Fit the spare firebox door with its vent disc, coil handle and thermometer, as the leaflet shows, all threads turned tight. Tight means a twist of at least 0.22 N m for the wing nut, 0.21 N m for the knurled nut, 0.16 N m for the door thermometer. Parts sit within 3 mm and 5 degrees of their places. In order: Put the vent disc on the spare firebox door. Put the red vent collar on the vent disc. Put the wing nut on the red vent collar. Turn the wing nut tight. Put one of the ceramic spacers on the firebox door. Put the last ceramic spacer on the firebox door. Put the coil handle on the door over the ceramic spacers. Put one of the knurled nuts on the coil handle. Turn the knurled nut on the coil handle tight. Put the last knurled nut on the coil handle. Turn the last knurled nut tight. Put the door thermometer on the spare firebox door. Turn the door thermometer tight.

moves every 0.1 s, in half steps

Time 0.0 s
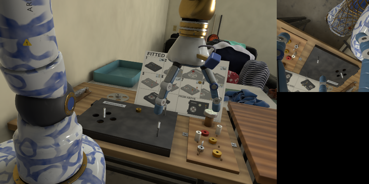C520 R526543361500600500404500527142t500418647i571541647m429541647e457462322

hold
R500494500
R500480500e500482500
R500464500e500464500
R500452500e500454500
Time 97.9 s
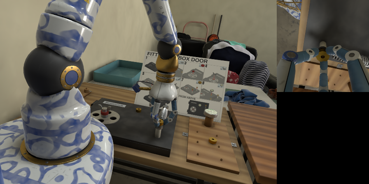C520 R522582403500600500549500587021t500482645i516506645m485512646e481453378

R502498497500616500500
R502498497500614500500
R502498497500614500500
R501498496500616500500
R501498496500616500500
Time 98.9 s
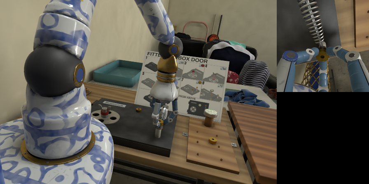C520 R523582403500600500540500408020t500482645i515507645m484510646e472456391

R498498496500616500500
R498498496500614500500
R497498498500614500500
R497498498500612500500
R498498499500592500500
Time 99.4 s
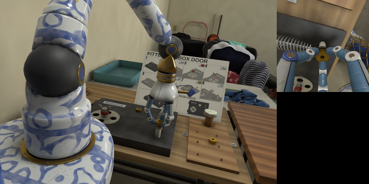C520 R523582403500600500440500420020t500482645i515508645m483510646e465461400

R498498499499566502500
R497498500500536500500
R497498500500512500500t500520489i472491482m529481479
Rt500516492i476494486m525483483
Rt500519490i473492483m528482480
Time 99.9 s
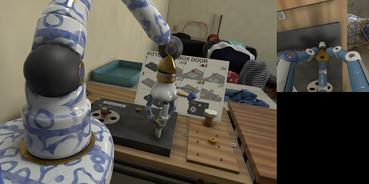C520 R523582403500600500418500443021t500482645i515508645m483510646e463463403

Rt500515493i479491488m523485485
R499498502500496500500t500505498i492497497m509494496
R499496502500494500500t500499500i500501500m499500500
Ri501501500m499500500
R497498500500494500500t500499499i501501499m499501499
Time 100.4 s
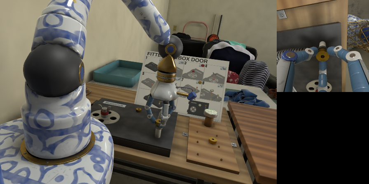C520 R523581403500600500419500441025t500480646i517509646m481511647e463463403

R498500499500476500500t500498499i501501499m499501499
R498502499500452500500t500497500i502501499m497502500
R500502500500422500500
R500500500500398500500i501501500
R500498500500384500500i502502500
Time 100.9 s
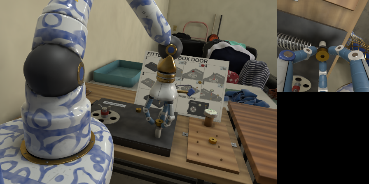C520 R522582403500600500451500413031t500477646i519510645m479512646e467460398

R500498500498382499500t500499501i502502501
R500498500498382499500t500498501i503502501
R500500500500384500500
R500500500500384500500
R500498500500384500500t500499500
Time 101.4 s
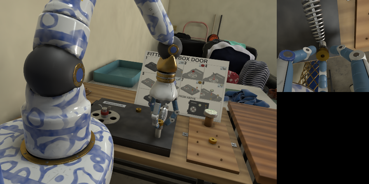C520 R522582403500600500563500422035t500475646i522513646m478513647e473455389

R500498500500384500500
R500500500500382500500
R500500500500384500500
R500500500500384500500
R500500500499384502500
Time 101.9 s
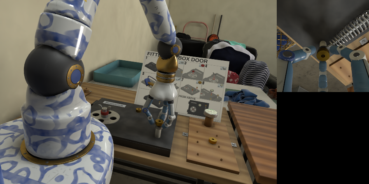C520 R522582403500600500598500518035t500474646i522513646m478513647e479453382

R500498500498384499500
R500498500498384499500
R500500500500382500500
R500500500499382502500
R501500498500384500500
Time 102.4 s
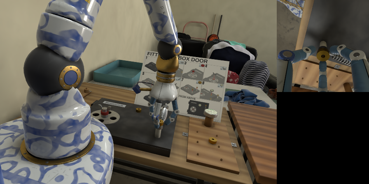C520 R522582403500600500531500595035t500474646i522513646m478513647e483452376

R500498500500382500500
R500500500498384499500
R500500500498386499500
R498500499500384500500
R500498500499382502500
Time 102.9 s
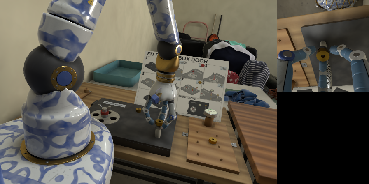C520 R522582403500600500432500573035t500474646i522513646m478513647e487452371

R500500500498382499500
R500500500498384499500
R498500499500384500500
R500500500499382502500
R500500500500386500500e511502486
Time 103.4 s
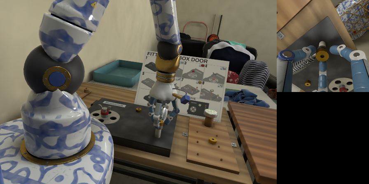C520 R522582403500600500403500474035t500474646i522513646m478513647e491453366

R500500500500408500500
R500500500500432500500e517504478
R501500498500464500500
R501500498500488500500
hold
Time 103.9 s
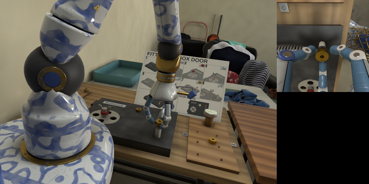C520 R522582403500600500429500429035t500474646i522513646m478513647e494453363

hold
R500498500500502500500t500503500i498499500m502499500e503500492
R499496502500504500500t500505500i496498500m504498500e505500491
R500498500e505502494
R500500500500502500500t500505500i496498500m504497500e507502495
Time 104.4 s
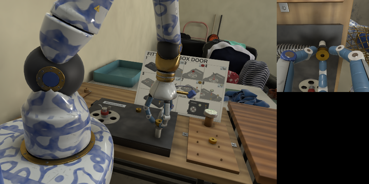C520 R522581403500600500428500430029t500478647i519511646m481511647e495453362

R500502500500502500500t500499500i496498500m504497500
R500502500500506500500t500499500i496498500m504497500
R500500500500524500500t500503499i499499500m502499499
R500500500500548500500t500513495i488493493m514493492
R500500500500580500500t500522489i476487484m525486483
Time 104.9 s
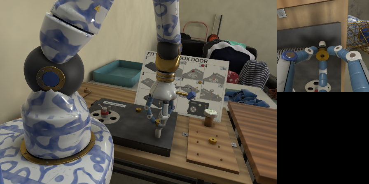C520 R522582403500600500417500445024t500479647i517509646m484510647e495453362

R500500500501604498500t500524487i471485479m528482479
R500498500501614498500t500525486i469485478m530480477
R500498500502616501500
R500498500502616501500i469486479
R500496500500616500500
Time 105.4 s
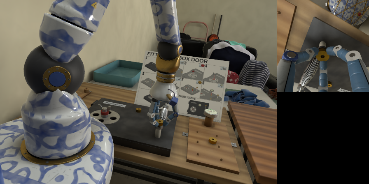C520 R522582403500600500405500531021t500481646i516507645m485511646e490453367

R500496500500618500500
R500498500500616500500i469487478
R500498500500616500500
R500496500500618500500
R501496498502618501500i468487478m529479476
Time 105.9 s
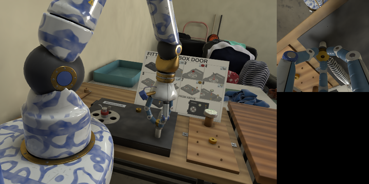C520 R522582403500600500493500600021t500482646i516508645m485511646e486452373

R501498498502616501500
R501498498500616500500
R501496498500616500500
R501498498500616500500i468488478
R501498498500616500500
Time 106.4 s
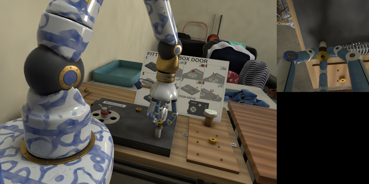C520 R522582403500600500584500554021t500482646i516508645m484510646e483453377

R501498498500616500500
R501498498500618500500
R500498497500618500500
R500498497501618498500i467489478m529479477
R500498497500616500500
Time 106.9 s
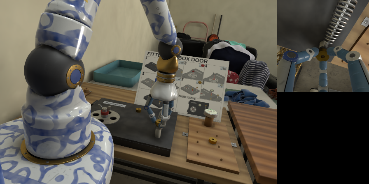C520 R522582403500600500588500452021t500482646i515509645m484510646e478453383

R500498497500616500500
R500498497500618500500
R498498496500618500500
R497498498500616500500
R497498498500616500500
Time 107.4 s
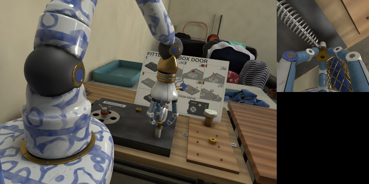C520 R523582403500600500500500400021t500482646i514510645m483509646e473456390

R497498498500616500500
R498498499499614502500i469488479m531481477
R497498500500594500500e470520538
R497498500500566500500
R497498500500536500500
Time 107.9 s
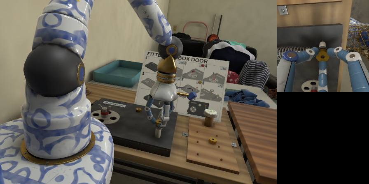C520 R523582403500600500425500434021t500482646i514510645m483509646e467460398

hold
hold
R497496500500496500500t500518491i476489485m525485484
R497496500500494500500t500506497i491497496m509495496
Rt500499500i500501500m499500500
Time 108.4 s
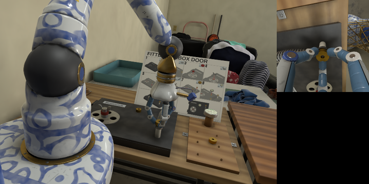C520 R523582403500600500419501441022t500481646i514510646m482510647e467460398

R499496502500494500500t500499500i501501500m499500500
R499498502500476500500t500499500i501501500m499501500
R497502500499454502500t500498499i501501499m499501499
R498502499499422502500t500497499i502501499m497502499
R500502497500398500500t500497499
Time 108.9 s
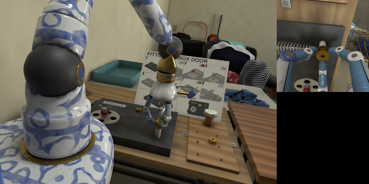C520 R522582403500600500443500418029t500478645i517512646m480511646e469459396

R501500498501386498500t500499500i502501500
R500498500501384498500t500499501i503500501
R500498500498386499500t500499501i503500501m499501501
R500500500498386499500t500498501i503500501
R500500500500386500500
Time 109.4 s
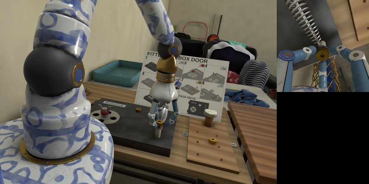C520 R522582403501600500542500409035t500475646i521513646m477513647e474455388

R500498500500384500500
R500498500500384500500
R500500500500384500500
R500500500500384500500
R500500500500386500500
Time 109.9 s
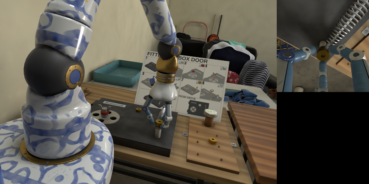C520 R522582403500600500599500483036t500474646i522513647m477513647e480453381

R500498500500386500500
R500500500497386500500
R500500500497386500500
R500500500500384500500
R501498498500384500500
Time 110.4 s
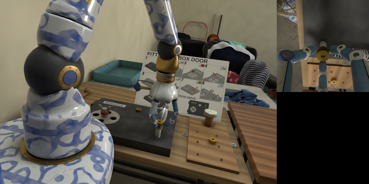C520 R522582403500600500564500577036t500474646i522513647m477513647e484452376

R500500500500384500500
R500500500500386500500
R500500500498386499500
R500498500498386499500
R500500500497384500500
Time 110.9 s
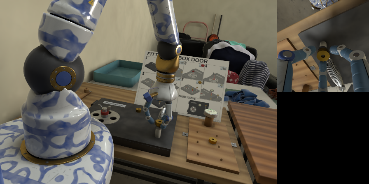C520 R522582403500600500454500589036t500474646i522513647m477513647e488452371

R500500500499386502500
R500500500500386500500
R500500500500386500500m500501500
R498500499500384500500
R500500500500384500500
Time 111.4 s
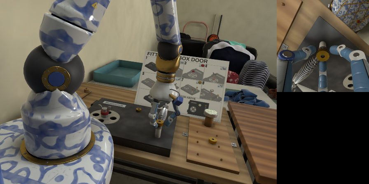C520 R522582403500600500400500504036t500474646i522513647m478513647e492453366

R500500500500388500500
R500500500498408499500
R500500500500434500500
R500500500500464500500
R500500500
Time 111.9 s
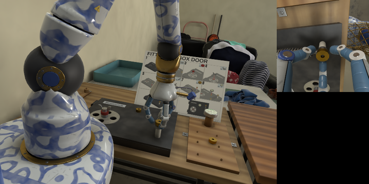C520 R522582403500600500423500437036t500474646i522513647m478513647e495454362

hold
hold
R498498499t500502500i498498500m503498500
Rt500505500i496497500m504497500
Rm504497500
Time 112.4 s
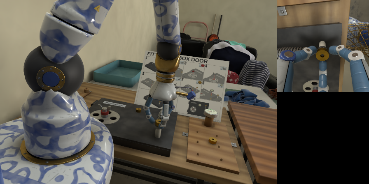C520 R522582403500600500423500436030t500477647i520511647m480511647e495453362

R501500498500502500500t500505500i495498500m505497500
Rt500499500i495498500m505497500
R500500500500504500500t500499500i495498500m501500500
R500500500500524500500t500506498i494497497m507496497
R500500500500550500500t500517493i482490489m519489489
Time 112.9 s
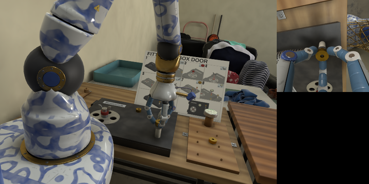C520 R522582403500600500415500447024t500479647i516508647m483510647e494453363

R500500500500582500500t500521490i477487484m525485484
R500500500500606500500t500520490i475488484m525484483
R500498500502616501500t500522489i473487482m528482480
R500498500502618501500t500524487i470486479m530481477
R500498500500618500500t500524486i469486477m531480475
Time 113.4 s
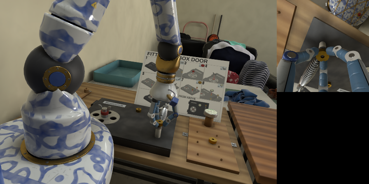C520 R522582403500600500405499530021t500481646i516507646m484511647e491453367

R500498500500620500500m531479475
R500498500500618500500i468486477
R500498500500618500500
R501498498500618500500
R501498498500618500500
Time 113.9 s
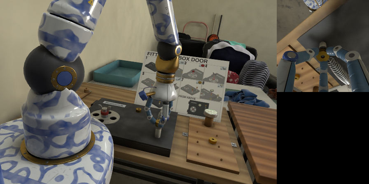C520 R522582403500600500494500600021t500482645i516507646m485512646e487452372

R501498498500620500500t500523487i467487477m530478476
R501498498500620500500
R501498498500618500500
R502498497502618501500
R502498497502618501500i467488478m530477475
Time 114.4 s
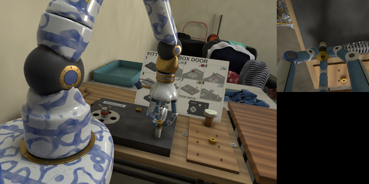C520 R522582403500600500586500551021t500482645i516508646m485511646e483453377

R501498496500620500500
R501498496500620500500i466488477
R501498496500618500500
R499498494500620500500
R499498494500620500500
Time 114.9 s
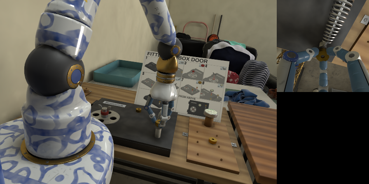C520 R522582403500600500585500447021t500482646i515508646m484511646e478454383

R499498494500620500500i466489477
R498498496499618502500
R498498496500618503500
R497498495500618500500
R495500496500618500500
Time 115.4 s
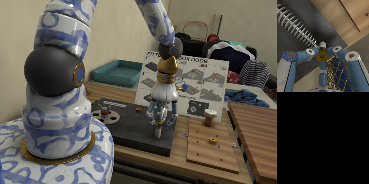C520 R523582403500600500493500400021t500482646i515509646m483510646e473456390

R497500498500614500500
R497498498499594502500
R497498498499570502500e477514525
R496498499500538500500i467489478m532480476
hold
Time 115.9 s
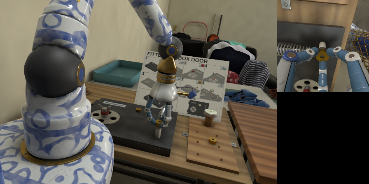C520 R523582403500600500434501425021t500482646i514509646m483510647e468459396

hold
R497498500499496502500t500518490i474491484m525484483
R496496499t500506498i491497496m509494496
R496496499500496500500t500499500i501500500m500500501
R497498500500492500500t500499500i501501500m499501500
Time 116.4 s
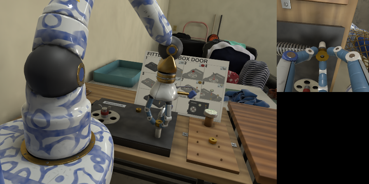C520 R523582403500600500435500424025t500479647i516509647m482511648e468459396

R497500500500476500500t500499499i501501499m499501499
R498502499500454500500t500499499i501501499m498501499
R498500499500424500500t500496500i504503500m496502500
R500500500500400500500t500495500i506503500
R500500500500388500500i504502501
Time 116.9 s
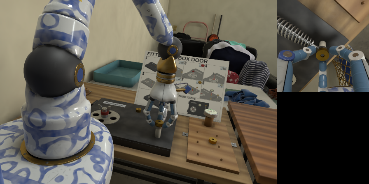C520 R522582403500600500493500400034t500475646i521513646m478513647e471457392

R500500500498388499500t500499500
R500498500498386499500t500499501i501500500
R500498500500388500500
R501500498500388500500
R500500500500388500500
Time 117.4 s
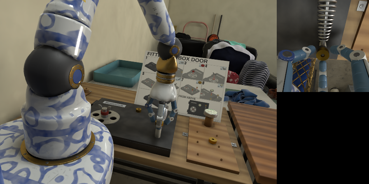C520 R522582403501600500582499443036t500473647i522513646m477513647e476454385

R500498500500388500500
R500498500499386502500
R500500500499386502500
R500500500500386500500
R500500500500388500500
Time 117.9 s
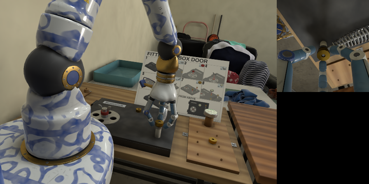C520 R522582403500600500591500542036t500473647i522513646m477513647e481453379

R500500500500388500500
R502500501500386500500
R500500500500390500500
R500498500500410500500
R500498500498434499500
